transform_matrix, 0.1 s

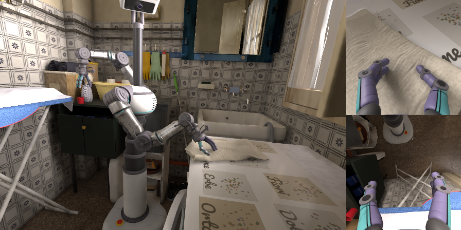R 271 53 244, 0 0 -100, 0 100 0, 83, tips 0 -50 96, 8 49 97, -8 49 97. L -430 240 19, -68 35 -65, 55 83 -13, 43, tips 0 27 96, 8 -27 97, -8 -29 97. Camera -350 893 316, 13 -96 -23, -99 -15 5
right matrix: -1.000 0.000 0.001 0.271 0.000 1.000 0.001 0.053 -0.001 0.001 -1.000 0.244; gripper: 0.083; thumb: 0.000 -0.050 0.096; index: 0.008 0.049 0.097; middle: -0.008 0.049 0.097
left matrix: -0.491 0.550 -0.676 -0.430 0.443 0.825 0.350 0.240 0.750 -0.128 -0.649 0.019; gripper: 0.043; thumb: 0.000 0.027 0.096; index: 0.008 -0.027 0.097; middle: -0.008 -0.029 0.097

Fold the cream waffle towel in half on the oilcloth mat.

right matrix: -1.000 0.000 0.002 0.271 0.000 1.000 0.000 0.053 -0.002 0.000 -1.000 0.244
left matrix: -0.518 0.445 -0.731 -0.443 0.374 0.886 0.275 0.260 0.770 -0.131 -0.625 0.016; gripper: 0.046; thumb: 0.000 0.029 0.096; index: 0.008 -0.028 0.097; middle: -0.008 -0.027 0.096
